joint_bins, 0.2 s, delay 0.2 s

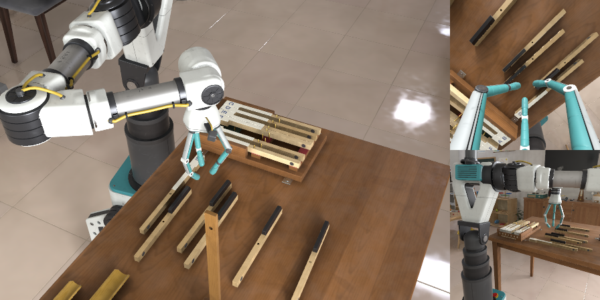R joints 111 93 -102 130 -90 91 29, 342 -353 841, 0 0 -100, -99 -14 0, 35, tips 0 -18 199, 23 14 200, -23 13 199. Torso joints 244. Base. Camera 728 -1265 1764, -26 71 -66, 94 33 -2

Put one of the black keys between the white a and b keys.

127 147 120 128 119 121 126 51 128 128 128 128 128 128 128 128 128 129 128 128 128
